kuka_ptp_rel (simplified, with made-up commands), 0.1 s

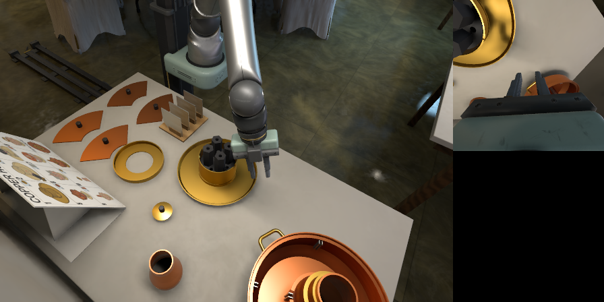R joints 41 38 -4 85 22 43 2, 542 -416 865, 35 -5 -94, 82 50 28, 28. Torso joints 407. Base. Camera 660 -803 1456, -31 53 -79, 82 57 6

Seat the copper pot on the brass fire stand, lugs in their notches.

PTP_REL {A1 -2.69, A2 1.57, A3 -2.74, A4 -2.22, A5 0.72, A6 -0.21, A7 8.73}
